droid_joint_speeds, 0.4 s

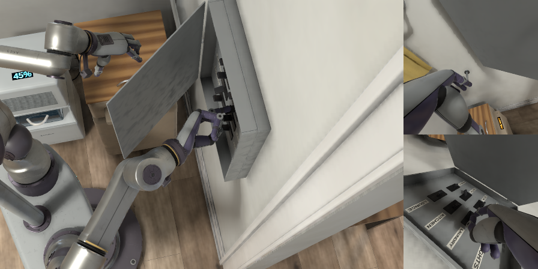R joints -36 2 98 -71 28 -35, 546 -160 1364, 90 -40 -17, 37 91 -17, 0, tips 36 86 103, 29 123 133, 6 27 83, -11 25 77. L joints -36 -7 106 -40 64 42, 394 212 1186, 0 0 -100, -100 0 0, 106, tips 17 12 136, 28 -115 137, 5 -116 138, -18 -116 134. Camera 237 -472 2552, 19 27 -94, 89 -46 5

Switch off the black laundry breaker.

[0.00, -0.01, 0.02, -0.03, 0.00, 0.03, 1.00, 0.000, 0.000, 0.000, 0.000, 0.007, -0.002, 0.000, 0.000, 0.000, 0.000, 0.000, 0.000, 0.00, 0.00, 0.00, 0.00, 0.00, 0.00, 0.00, 0.000, 0.000, 0.000, 0.000, 0.000, 0.000, 0.000, 0.000, 0.000, 0.000, 0.000, 0.000]
